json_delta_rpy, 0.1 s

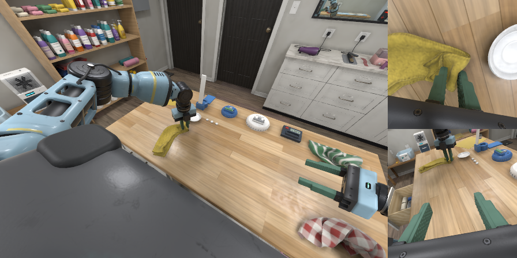R 463 -143 1017, 17 92 -34, 98 -18 -2, 68. L 542 353 869, 1 0 -100, 83 -56 0, 18. Base. Head 32 47. Camera 135 42 1392, 58 36 -73, 53 -85 0

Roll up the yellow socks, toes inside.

{"left": {"position": {"x": 0.2, "y": 0.3, "z": 0.0}, "grip": 0.08}}
